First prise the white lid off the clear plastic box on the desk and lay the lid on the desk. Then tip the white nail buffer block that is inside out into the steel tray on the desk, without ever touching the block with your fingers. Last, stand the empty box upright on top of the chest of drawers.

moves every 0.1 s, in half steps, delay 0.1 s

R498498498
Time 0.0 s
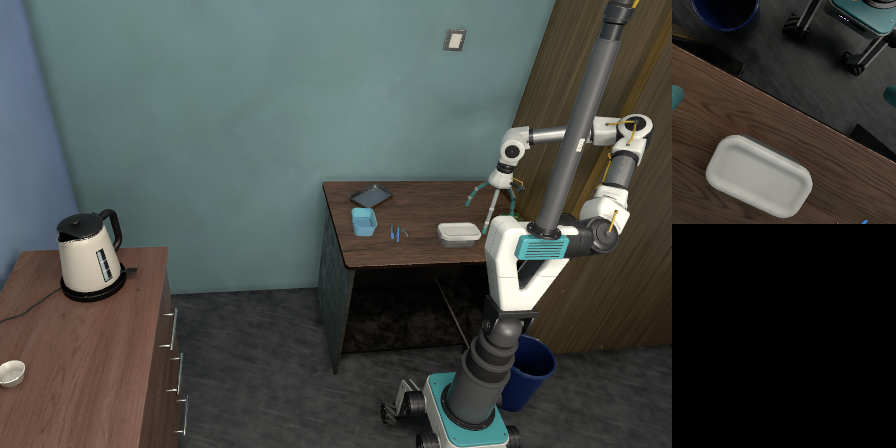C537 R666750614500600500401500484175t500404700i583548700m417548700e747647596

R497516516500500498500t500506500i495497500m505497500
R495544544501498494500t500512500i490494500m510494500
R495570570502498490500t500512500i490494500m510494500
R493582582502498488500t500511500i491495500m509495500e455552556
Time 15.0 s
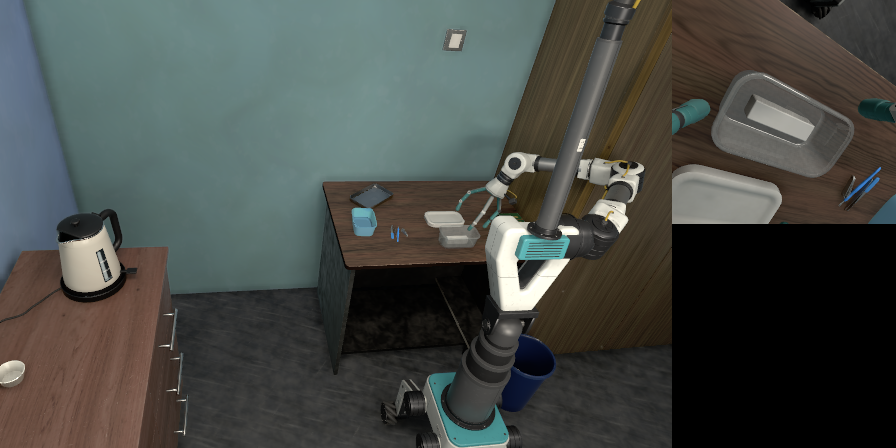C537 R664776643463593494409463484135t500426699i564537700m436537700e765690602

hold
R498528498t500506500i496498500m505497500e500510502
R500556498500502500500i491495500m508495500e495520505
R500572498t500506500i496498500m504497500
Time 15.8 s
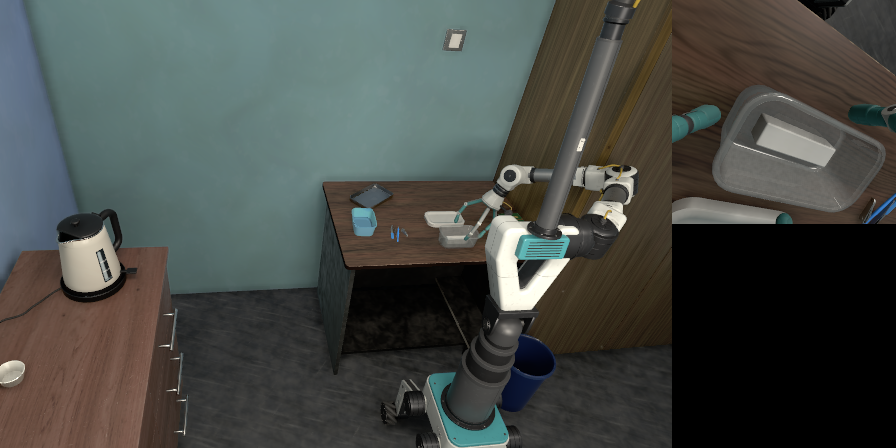C537 R664793643463593494409463485107t500440699i552530700m448530700e763696604

R500520498t500496500i504502500m496502500
Ri507504500m493505500
Ri504502500m496502500
Ri501500500
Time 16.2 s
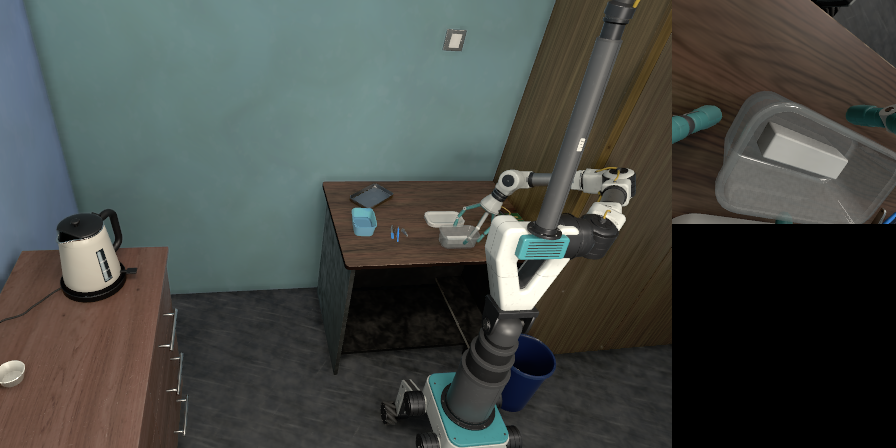C537 R664795643463593494409463485116t500436699i556532700m444532700e763697604

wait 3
R498496498
hold
hold
R498496498t500520500i479488500m521488500
hold
Ri480489499m520489499
Rt500509500i478490498m521490498
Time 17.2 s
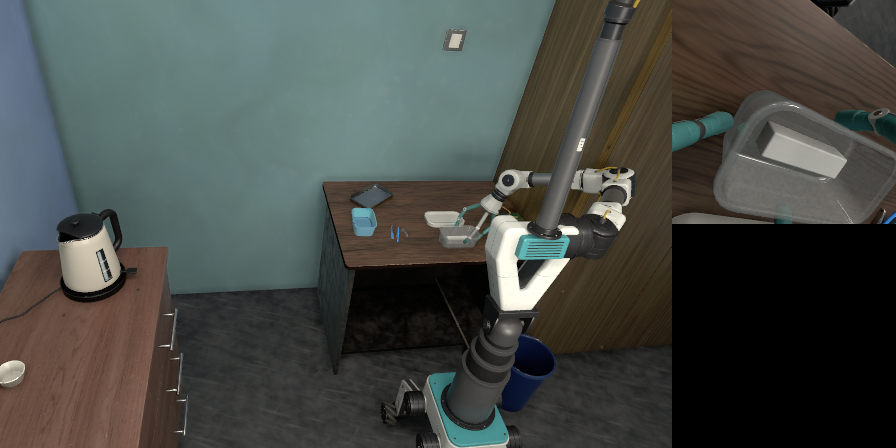C537 R664795643463593494409463485090t500449700i546525700m454525700e763697604

Rt500514500m521490498
Rt500519499i479491498m521491498
Rt500522498i480492498m521492498
Rt500524497i480491498
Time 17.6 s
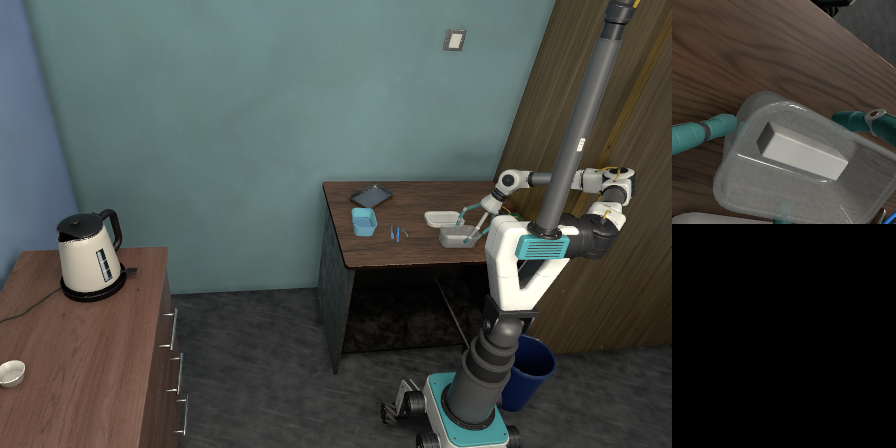C537 R664795643463593494409463485087t500453700i544525700m455525700e762697604

hold
hold
R498468498
R498438498
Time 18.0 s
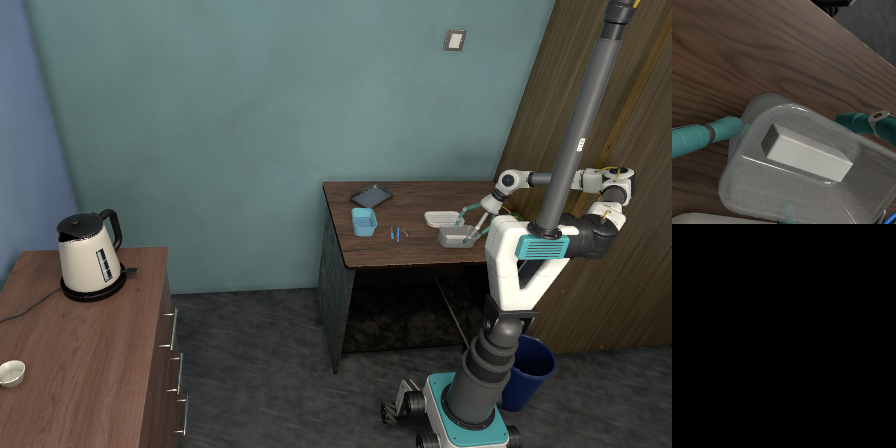C537 R664794643463593494409463485087t500455700i545527700m456528700e763697604

R498414500
R498410498
R498410498
R498416498e508468491
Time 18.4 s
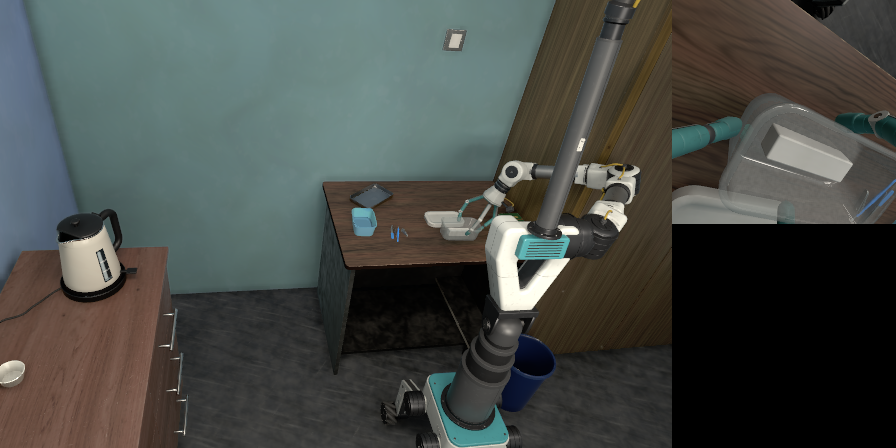C537 R664780643463593494409463485087t500455700i545527700m456528700e765691602

R498438498e505474493
R498468498
hold
hold
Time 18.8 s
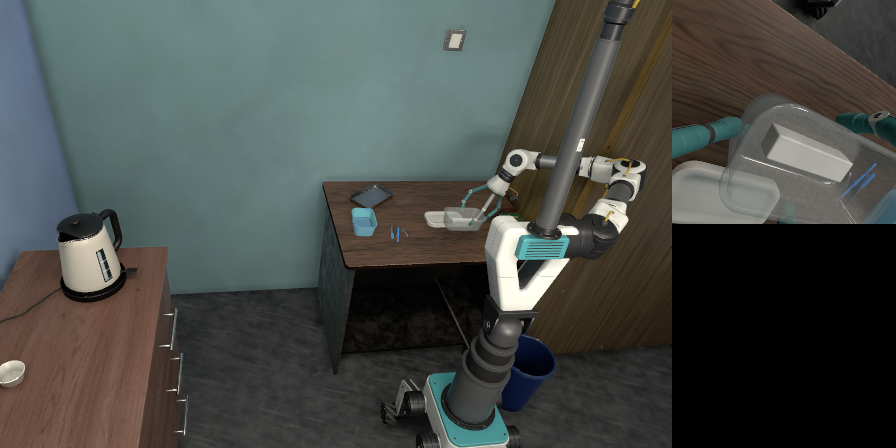C537 R664773643463593494409463485087t500455700i545527700m456528700e765687601

hold
B501502501
B505510503
B511521505
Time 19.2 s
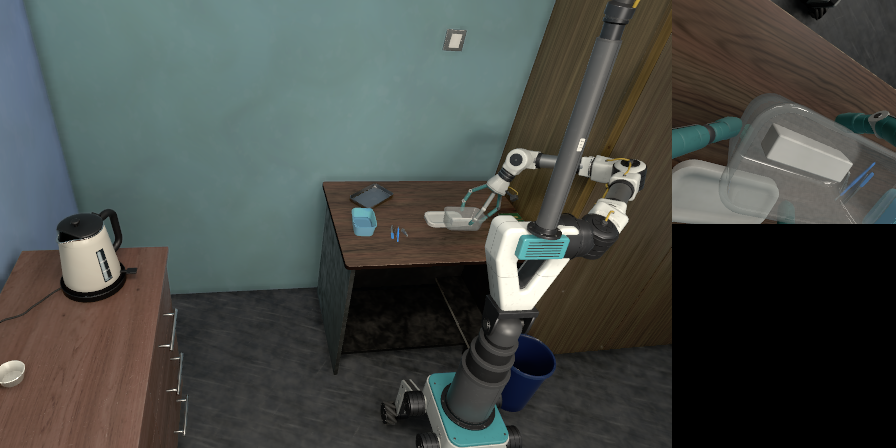C537 R663773643463593494409462484087t500455700i545527700m456528700e763687602

B517532508
B521541511
B525548513
B528553515
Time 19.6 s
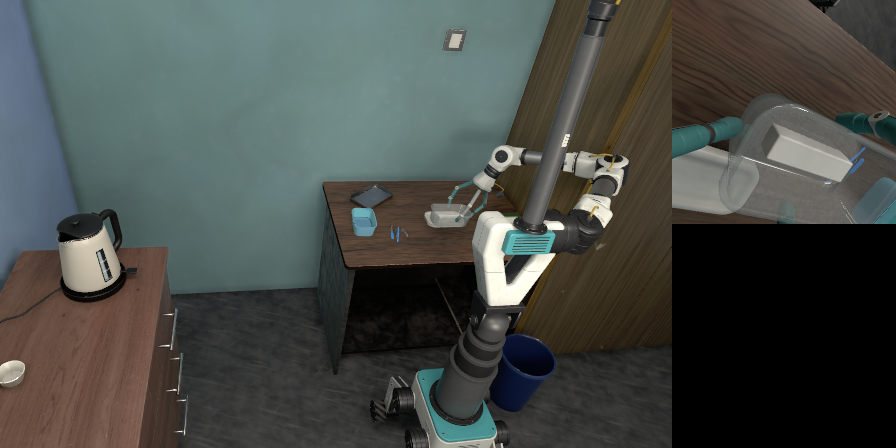C537 R639773649463593492409463481087t500455700i545527700m456528700e740687612

B530556516
B530556516
B529555515
B528553515
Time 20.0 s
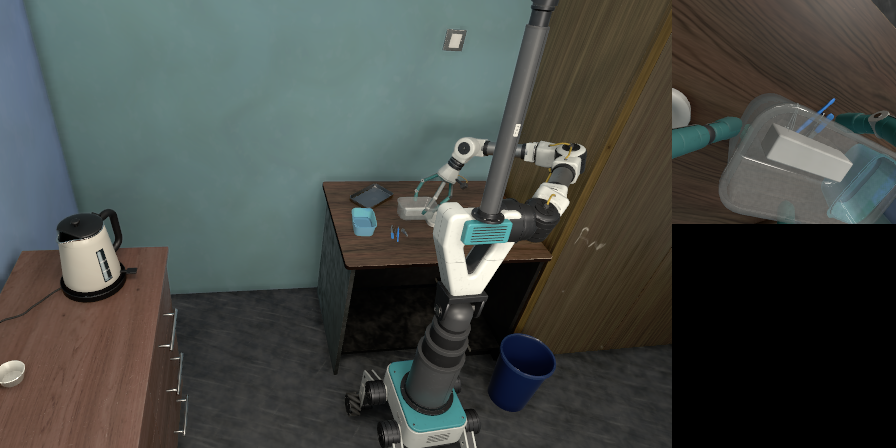C537 R609773656464593491410463478087t500455700i545527700m456528700e709687624

B525548514
B521541512
B517532509
B512522506
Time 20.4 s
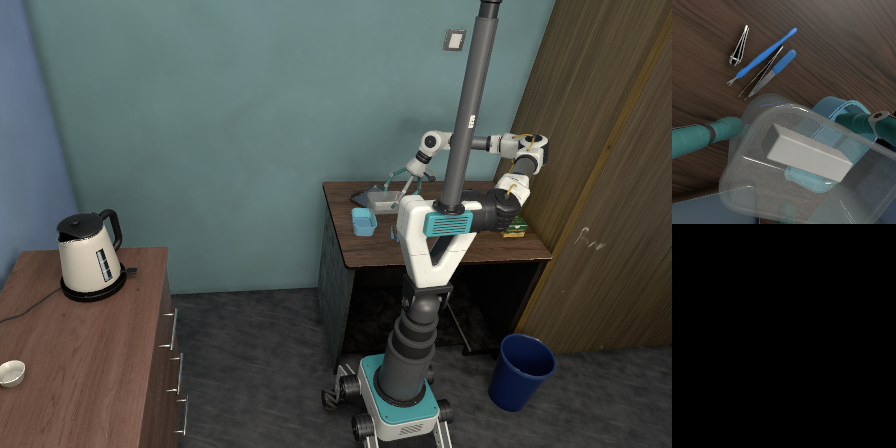C537 R580773661465593489411463474087t500455700i545527700m456528700e686687632

B507512504
hold
hold
hold
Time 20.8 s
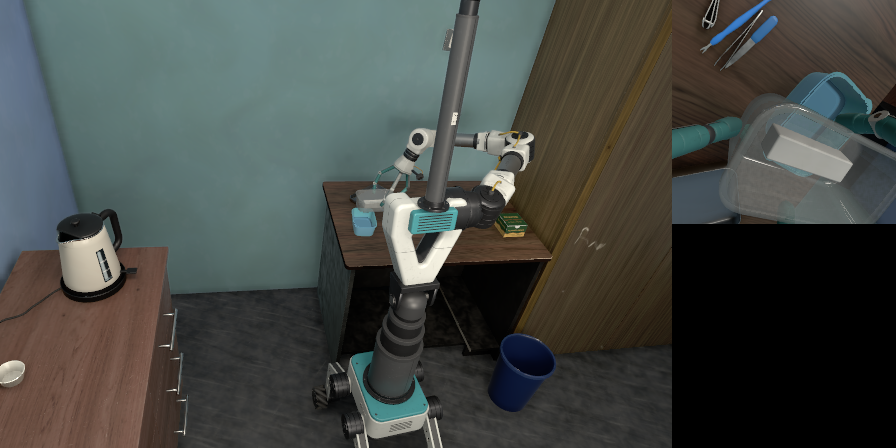C537 R576773662464593489411463473087t500455700i545527700m456528700e682687633

hold
hold
hold
hold
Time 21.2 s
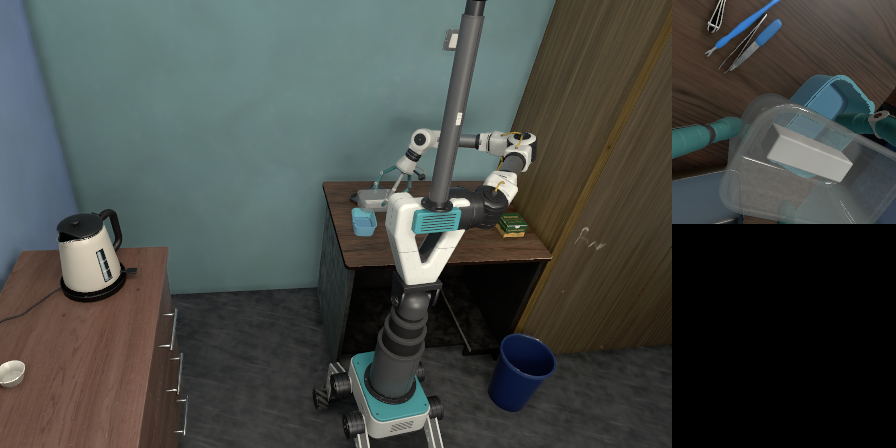C537 R577773662464593489411462473087t500455700i545527700m456528700e682687634

hold
hold
hold
R509480532506494487500
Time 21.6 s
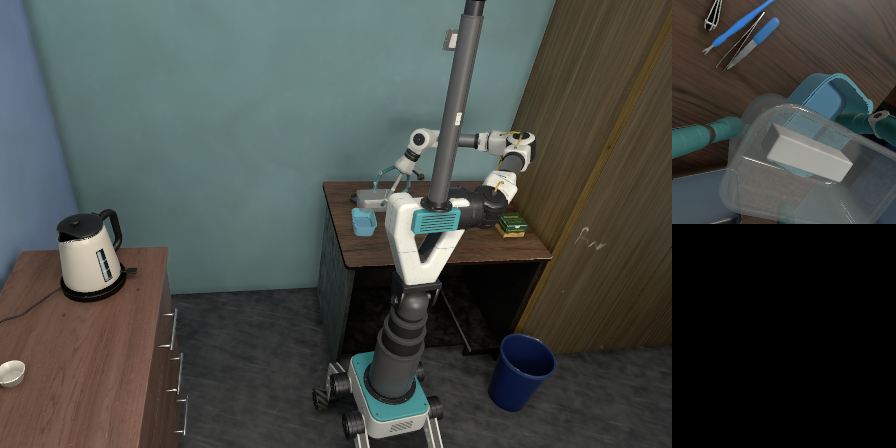C537 R576773662465593489411463473087t500455700i545527700m456528700e682687634

R518464564511488471500
R524452589514484462500
R524454593515484458500
R524456593517484458500
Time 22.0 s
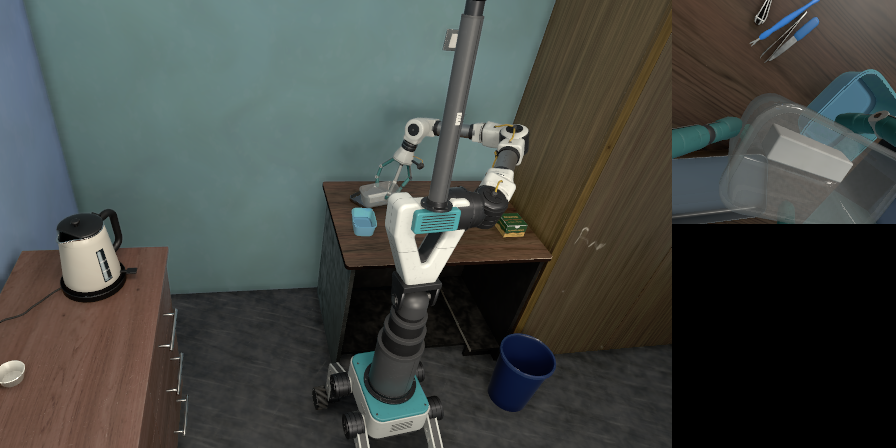C537 R582766678486599494408485463087t500456700i545528700m456528700e671680638

R522458593519484458500
R520464590521484459500
R516468588523484459500
R515474585523484459500e405470513
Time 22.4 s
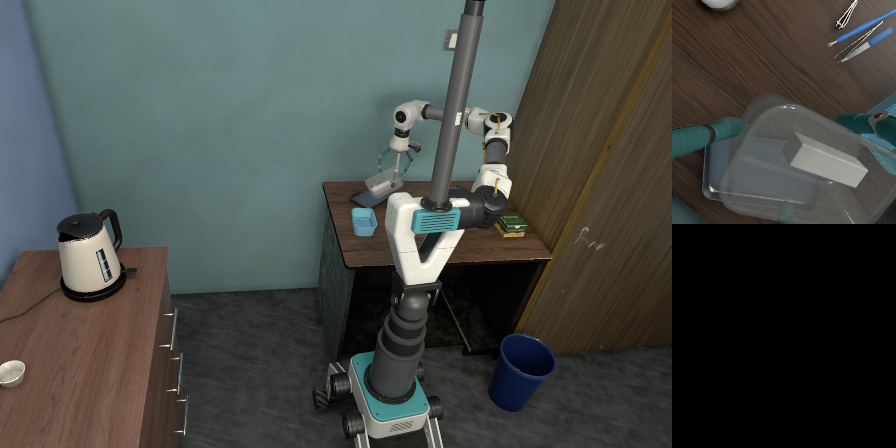C537 R587761694510599505412511454087t500456700i545528700m456528700e655673641

R511478583522482461500e405476511
R509484580524482461500
R508490578526482462500
R506496574526484462500
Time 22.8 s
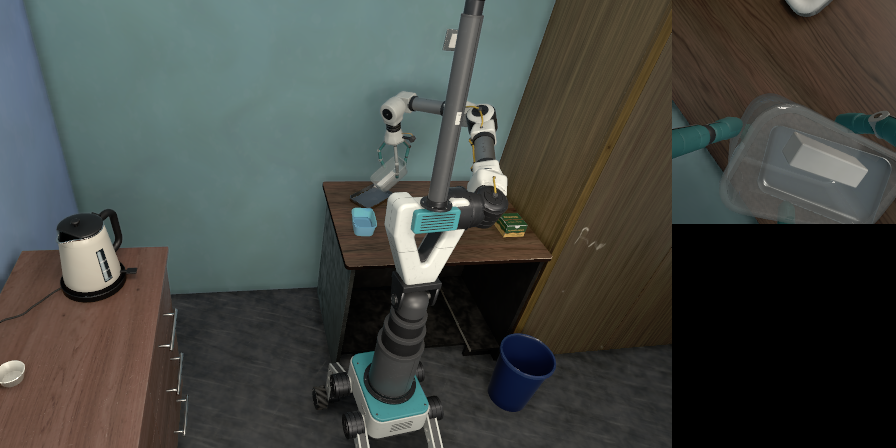C537 R590759708528594519421534449087t500456700i545528700m456528700e640669643

R505502572528484464500e430522509
R505508568528482464500e436530510
R506514566530482464500e446540510
R506518566530482464500e444544509
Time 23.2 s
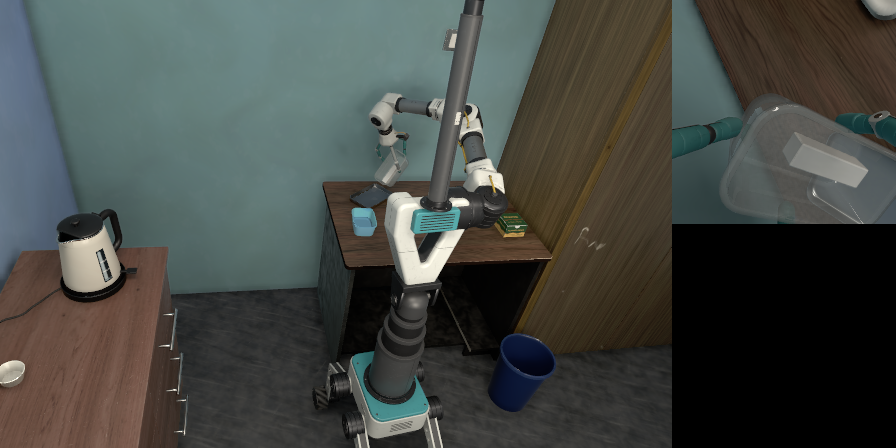C537 R593759722545582536437558449087t500456700i545528700m456528700e629673644

R503520559529484468500e448540506
R500514538520488477500e461532504
R499508518e479522503
R499498504505498497500e489510502
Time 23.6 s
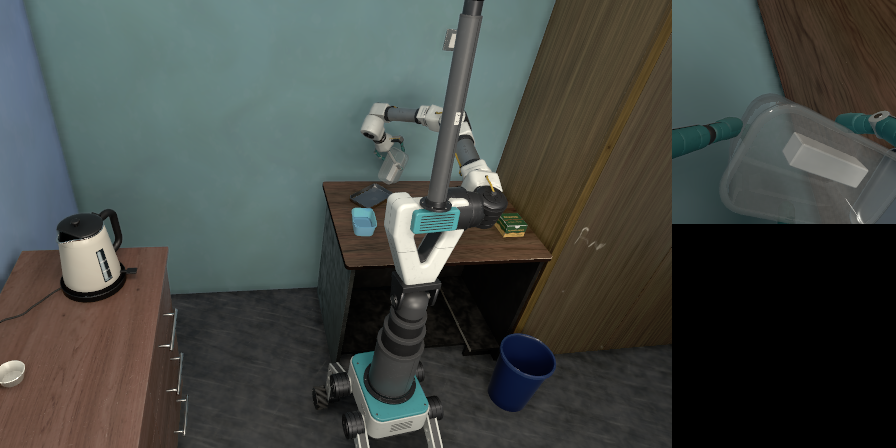C537 R594762731553569550450573453087t500456700i545528700m456528700e622678645

hold
hold
hold
R490508488512500490500e479522503
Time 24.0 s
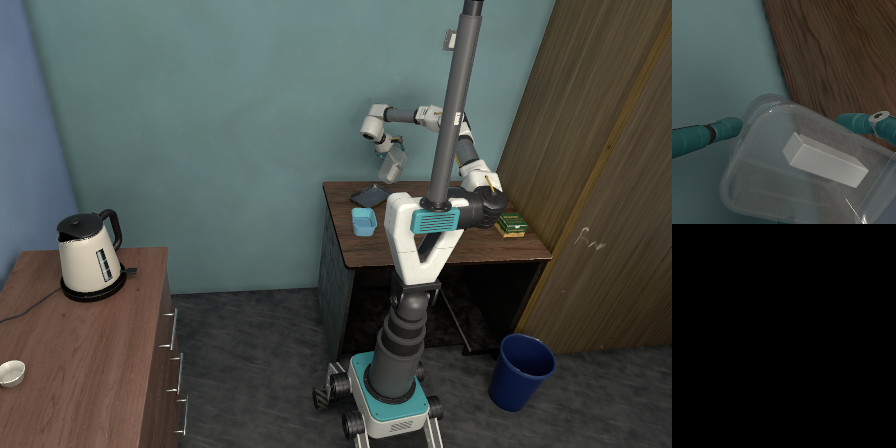C537 R594762731553568550450573453087t500456700i545528700m456528700e622677645

R481518479522500477500e457538501
R472528471529498468500e439554500
R470526471532500467500e432562497
R469526469532500467500
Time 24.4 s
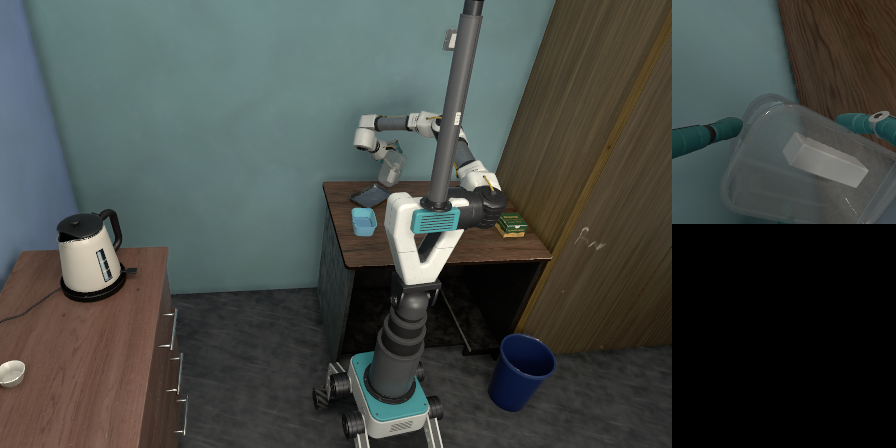C537 R591765728562552559462585464087t500456700i545528700m456528700e614684644

R469528469532500467500
R468526471529500470500
R470520471526500474500
R476512476522500479500
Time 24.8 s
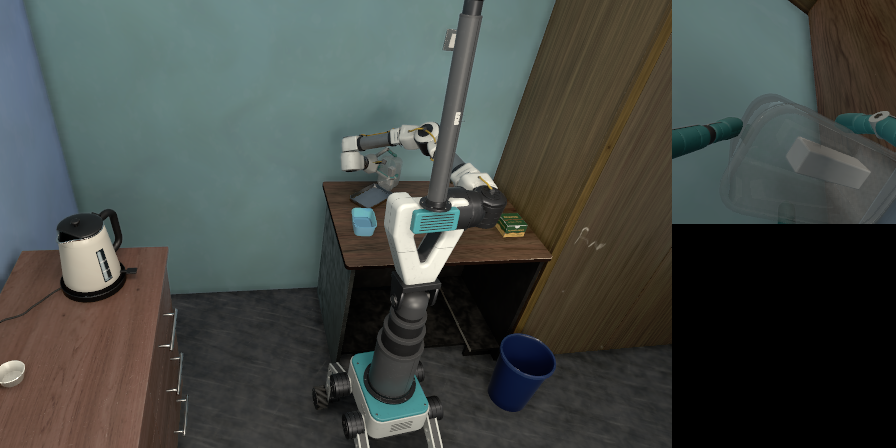C537 R586768724570529566479596480087t500456700i545528700m456528700e600694642

R481508481517500482500
R488504486512500488500
R492502489508500491500
R493498491505500495500
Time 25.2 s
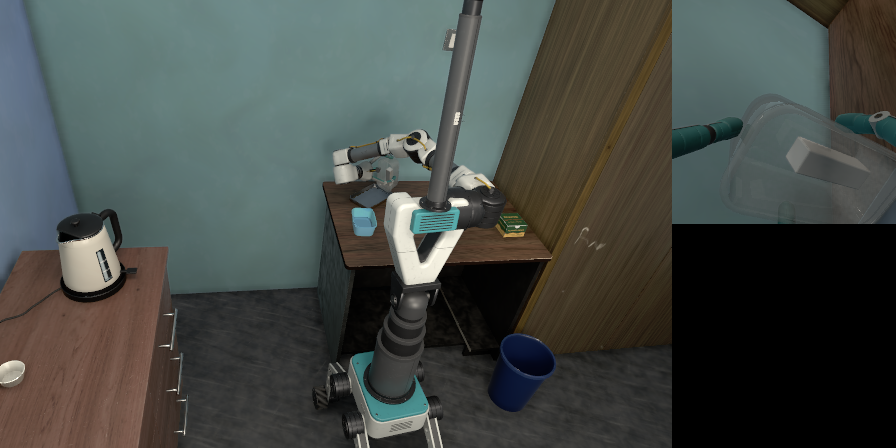C537 R583769722572517568487599488087t500456700i545528700m456528700e594699639

R495500493505500495500
R495498493505500495500
R495500493505500495500
R495498493505500495500
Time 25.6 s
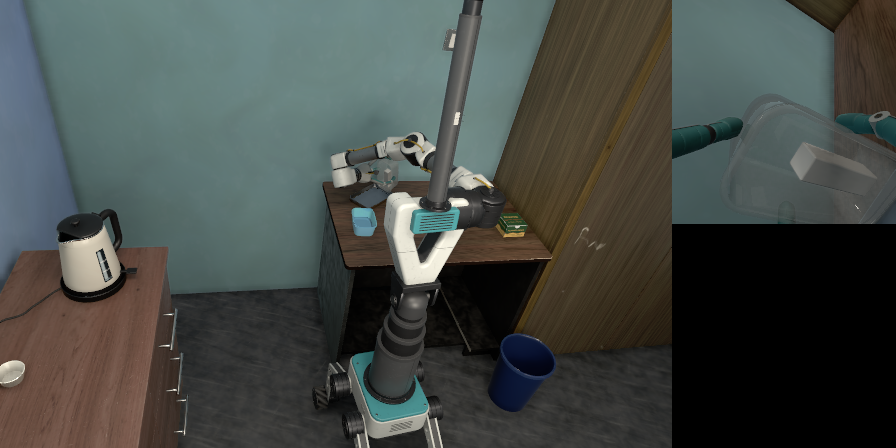C537 R583769721572514568490599491087t500456700i545528700m456528700e592701638

R495498493505500495500
R495498493505500495500
R493500491505500495500
R491500491507500495500
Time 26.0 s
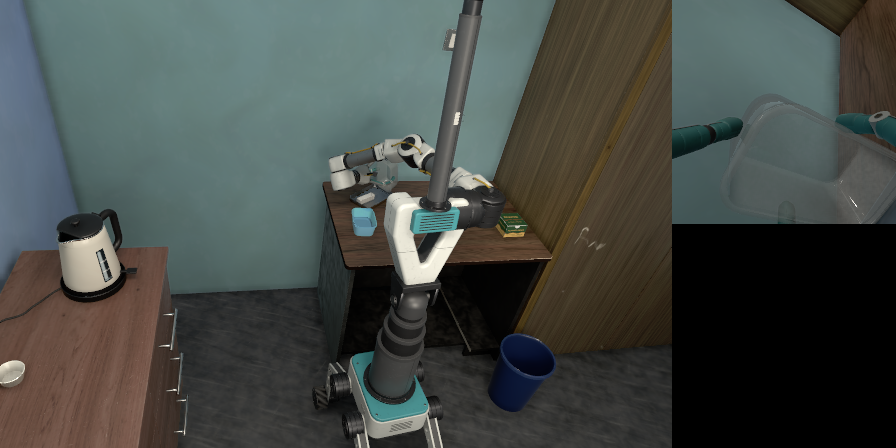C537 R582769720572510568493600493087t500456700i545528700m456528700e590703637

R491498491507500493500
R493494491
R497488493
R502478500493500507500
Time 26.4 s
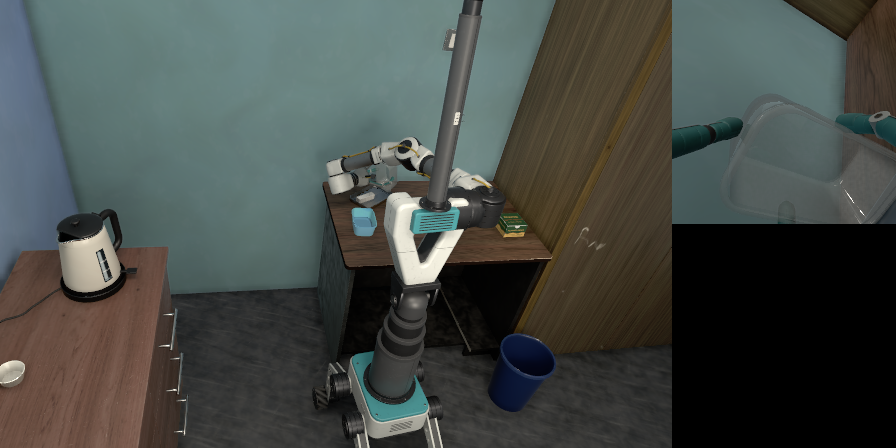C537 R581769719573506569496600496087t500456700i545528700m456528700e588705636

R507464505485500516500
R515450510478500525500
R518444513473500530500
R516442513471500532500
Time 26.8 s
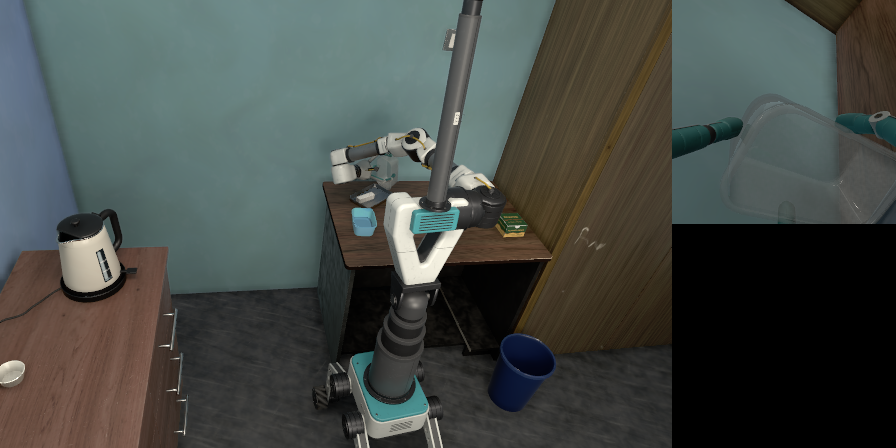C537 R583763721571522567484598485087t500456700i545528700m456528700e596693640

R513446510468500533500
R504456503468500533500
R497464495468500533500
R489474490468500533500
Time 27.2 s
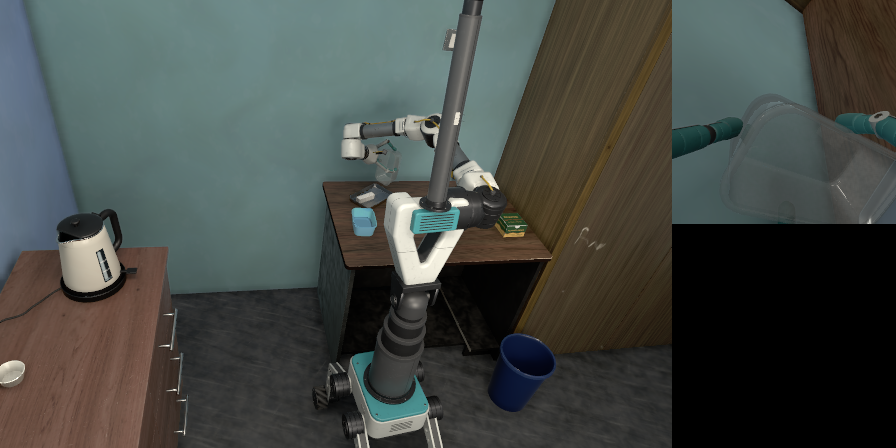C537 R584757721563551559463586465087t500456700i545528700m456528700e610681643

R486480486468500533500
R484484485468500533500
R486486484468500533500
R486484486468500533500
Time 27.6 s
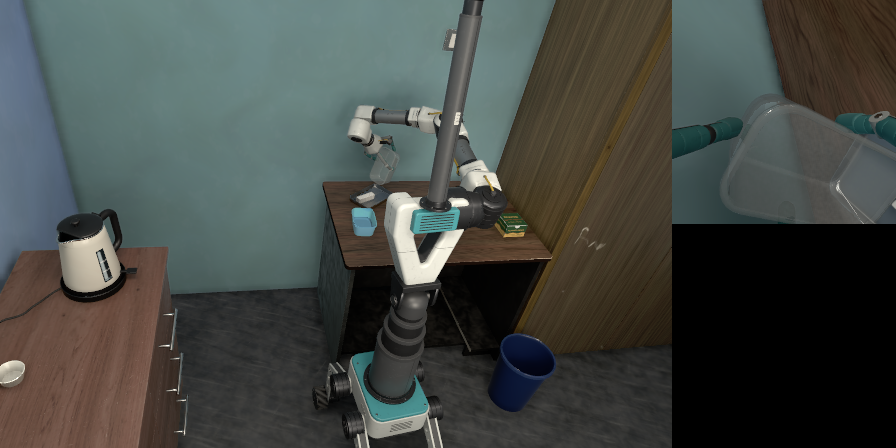C537 R581756719552570549449572452087t500456700i545528700m456528700e619678644

R486486486468500533500
R486486486468500533500
R486488486471500532500
R492490489480500523500
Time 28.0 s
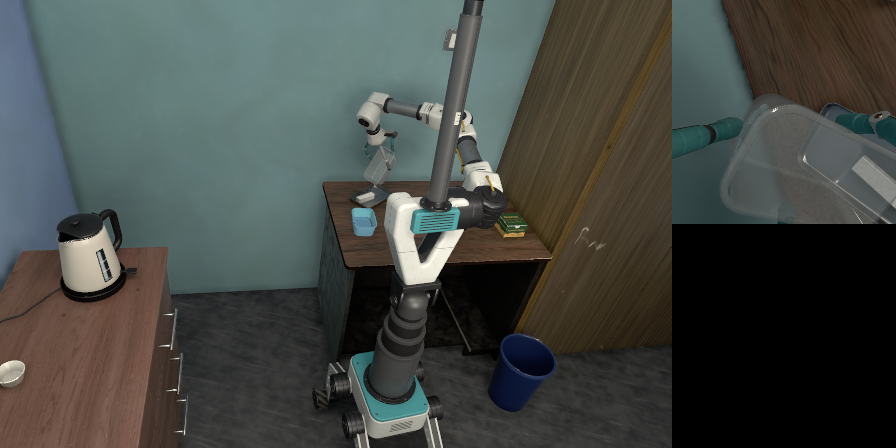C537 R577756715535588533436548440087t500456700i545528700m456528700e627678645

hold
hold
hold
hold
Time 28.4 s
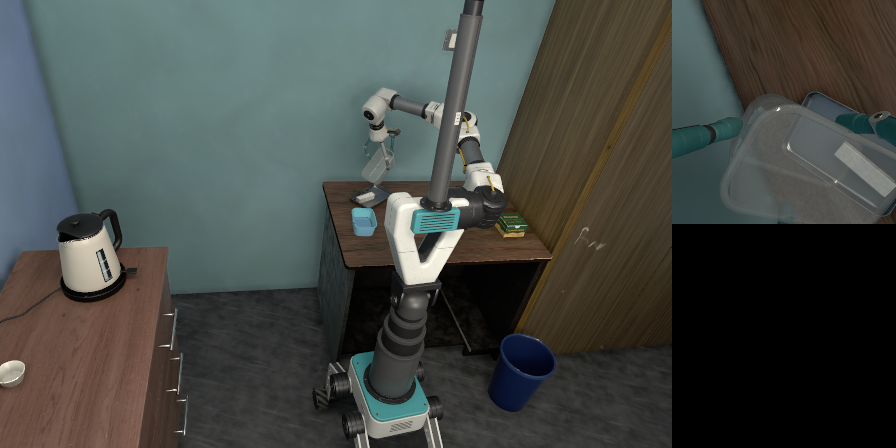C537 R577756715532590530435544438087t500456700i545528700m456528700e629679645

hold
R498466477490502511500
R497436457480506521500
R497418443473508530500
R498422435471508532500
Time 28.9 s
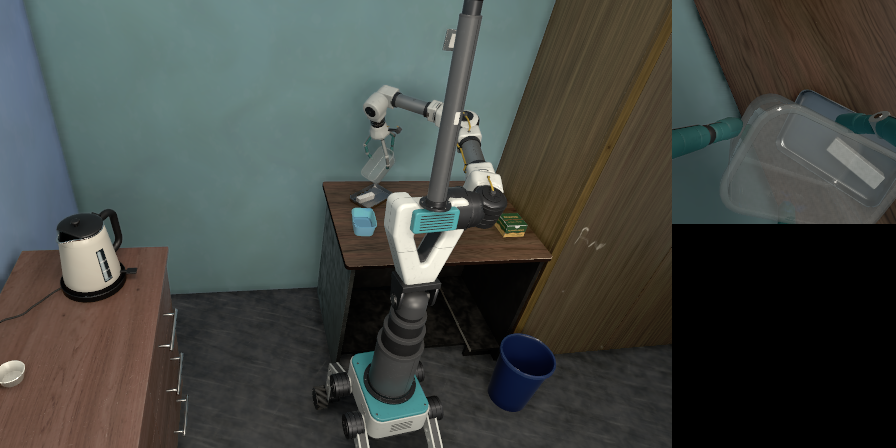C537 R576748709523595522429532437087t500456700i545528700m456528700e635676645

R496434435470508534500
R493446432470510534500
R491458428470510534500
R490472425472508534500
